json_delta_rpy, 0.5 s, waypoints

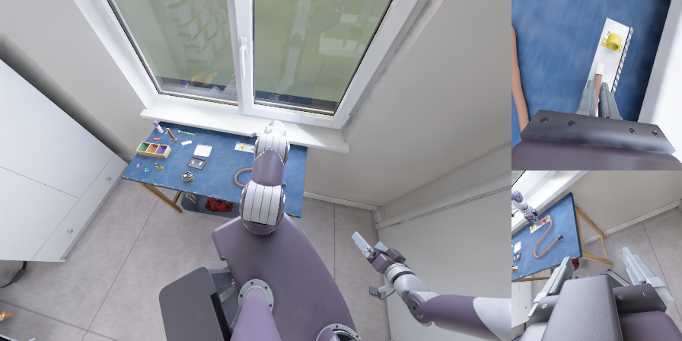R 373 -53 240, 33 67 -67, 68 -66 -32, 94. L 292 651 25, -38 32 -87, 54 84 7, 12. Camera -26 61 903, 23 44 -87, 88 -47 0

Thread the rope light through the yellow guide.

{"right": {"position": {"x": -0.7, "y": -0.4, "z": 0.1}}, "left": {"position": {"x": -20.9, "y": 24.6, "z": 0.0}, "rotation": {"roll": 0.2, "pitch": -0.2, "yaw": -8.4}, "grip": 0.00}}
